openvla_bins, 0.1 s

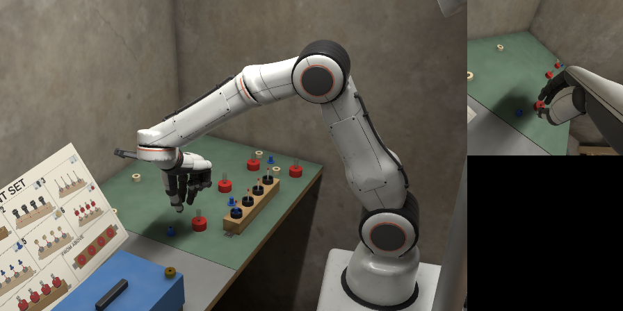R -137 123 1507, 2 85 53, 37 -50 78, 17, tips 21 47 177, 34 86 179, 9 86 178, -14 57 94, -31 55 85. Base. Camera 959, -1 -87 -49

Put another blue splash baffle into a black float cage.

120 136 132 128 128 128 32 128 128 128 128 128 128 128 128 128 128 128 128 128 128 128 128 128 128
